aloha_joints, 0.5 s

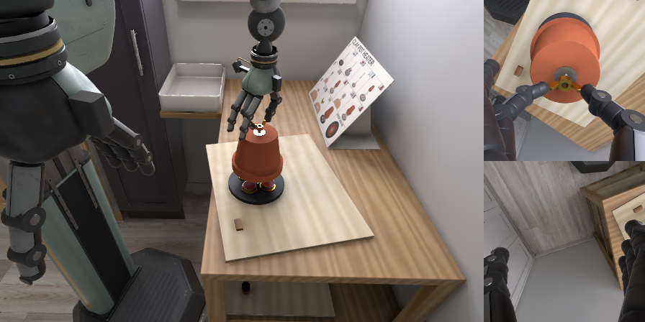R joints 148 57 -126 135 -80 31 72, 375 -280 410, 0 0 -100, 0 100 0, 126, tips 0 -75 145, 23 74 147, 0 74 147, -23 74 147. L joints 115 39 -126 122 -63 7 46, 443 197 241, 0 0 -100, 54 84 0, 35, tips 0 28 144, 23 -77 145, 0 -25 146, -23 -77 145. Torso joints 912. Base. Camera 587 -430 642, -22 73 -64, 95 30 1
[2.013, 0.676, -2.199, 2.130, -1.107, 0.119, 0.801, 0.28, 0.000, 0.028, 0.144, 0.023, -0.077, 0.145, 0.000, -0.025, 0.146, -0.023, -0.077, 0.145, 2.583, 0.991, -2.201, 2.365, -1.397, 0.539, 1.250, 1.00, 0.000, -0.075, 0.145, 0.023, 0.074, 0.147, 0.000, 0.074, 0.147, -0.023, 0.074, 0.147, 0.912, 0.000, 0.000, 0.000]

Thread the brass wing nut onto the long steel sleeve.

[2.000, 0.675, -2.203, 2.126, -1.100, 0.105, 0.798, 0.16, 0.000, 0.020, 0.142, 0.023, -0.077, 0.145, 0.000, -0.013, 0.143, -0.023, -0.077, 0.145, 2.583, 0.991, -2.201, 2.365, -1.397, 0.539, 1.250, 1.00, 0.000, -0.075, 0.145, 0.023, 0.074, 0.147, 0.000, 0.074, 0.147, -0.023, 0.074, 0.147, 0.912, 0.000, 0.000, 0.000]
